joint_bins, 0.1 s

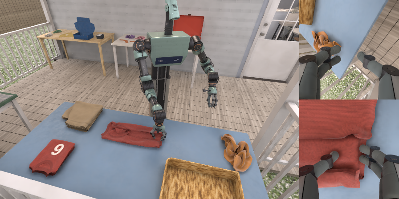R joints 24 -7 64 -6 -89 -64, 543 -181 798, 0 0 -100, 39 92 0, 40, tips 0 -29 145, 12 28 147, -12 28 146. L joints -20 38 131 32 -67 22, 439 280 961, 58 -18 -80, -81 0 -59, 32, tips 0 25 145, 12 -24 147, -12 -24 147. Torso joints 797. Base. Camera 1324 -424 1761, -79 17 -59, 21 98 1

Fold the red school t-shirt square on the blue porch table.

128 128 128 128 128 128 65 128 130 128 128 126 128 128 126 128 128 128 128 128 128 128 65 128 128 128 128 128 128 128 128 128 128 128 128 128
